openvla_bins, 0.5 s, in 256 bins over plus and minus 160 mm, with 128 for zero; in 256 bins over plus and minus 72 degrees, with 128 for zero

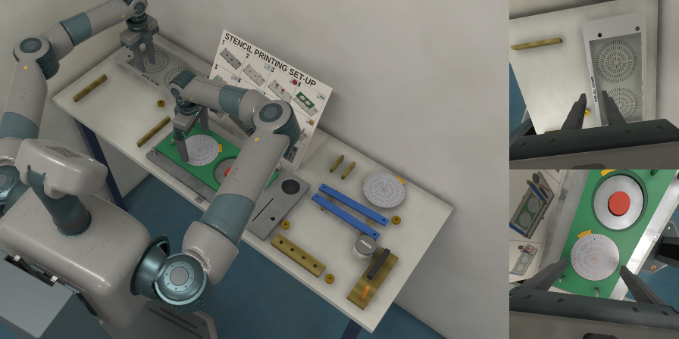R -192 -88 1608, 1 57 82, -41 75 -52, 128. L -376 -367 1738, -1 56 83, 62 -64 45, 38. Base. Camera 1339, 0 -56 -83

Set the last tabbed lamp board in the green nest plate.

128 118 114 128 128 128 255 128 128 128 128 128 128 75 128 128 128
